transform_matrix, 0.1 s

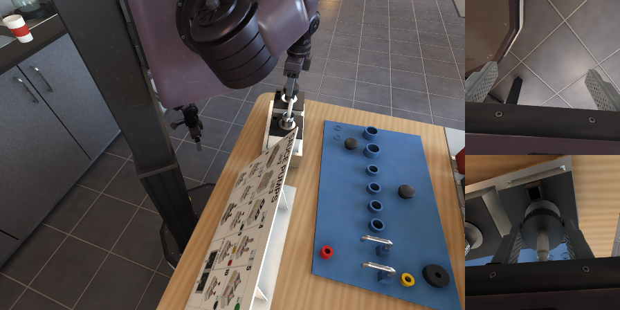R 370 46 966, 0 0 -100, 68 73 0, 49. L 60 331 543, 0 0 -100, 0 100 0, 110. Base. Camera -48 -532 1478, 20 59 -78, 93 -36 -3
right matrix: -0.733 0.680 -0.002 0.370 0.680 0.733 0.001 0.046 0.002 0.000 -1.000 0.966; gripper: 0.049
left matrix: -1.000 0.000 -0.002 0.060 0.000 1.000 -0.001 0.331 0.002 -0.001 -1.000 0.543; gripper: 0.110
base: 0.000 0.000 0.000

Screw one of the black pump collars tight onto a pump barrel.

right matrix: -0.715 0.699 -0.003 0.370 0.699 0.715 0.000 0.046 0.002 -0.002 -1.000 0.966; gripper: 0.042
left matrix: -1.000 0.000 -0.001 0.060 0.000 1.000 0.000 0.330 0.001 0.000 -1.000 0.543
